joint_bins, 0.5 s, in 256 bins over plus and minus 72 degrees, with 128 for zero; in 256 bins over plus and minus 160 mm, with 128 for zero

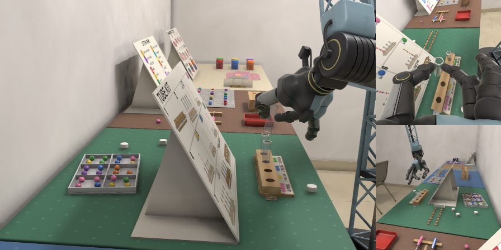R joints -23 46 25 106 -52 88 -85, 547 203 160, 3 -83 -56, -96 14 -26, 14, tips 0 -20 176, 30 94 176, 0 17 178, -30 99 175. Torso joints 498. Base. Camera 1054 1055 402, -31 -91 -27, -95 32 1

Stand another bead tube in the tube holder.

124 144 128 120 119 131 105 0 128 128 128 128 128 128 128 128 128 128 128 128 128 128 128 128
